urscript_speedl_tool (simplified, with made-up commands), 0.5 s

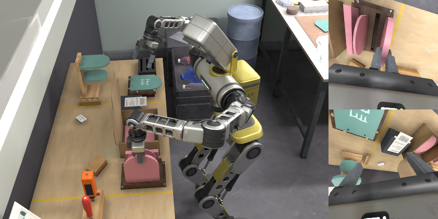R -158 1039 1659, -35 88 -31, 65 0 -76, 110. L -140 1109 1033, 0 100 0, 5 0 -100, 11. Base. Camera 1277, -3 64 77, 100 4 0

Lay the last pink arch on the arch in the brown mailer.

right: speedl(in_tool([0.000, 0.000, 0.000, 0.00, 0.00, 0.00]), a=5)
right: rq_move(0)
left: speedl(in_tool([0.000, -0.001, -0.052, 0.00, 0.00, 0.00]), a=5)
left: rq_move(255)
set_base([0.000, 0.000, 0.000])
